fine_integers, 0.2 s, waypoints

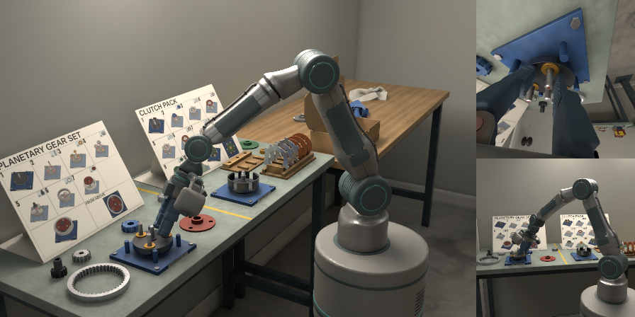R 448 448 65, 22 44 -87, -76 64 13, 35. Base. Camera -450 1593 838, 46 -81 -36, -87 -49 -2
44840,44757,6512,-11030,24691,4486,3510,0,0,0

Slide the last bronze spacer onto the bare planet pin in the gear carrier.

44840,44830,7746,-11028,24687,4484,4203,2,-23,-1
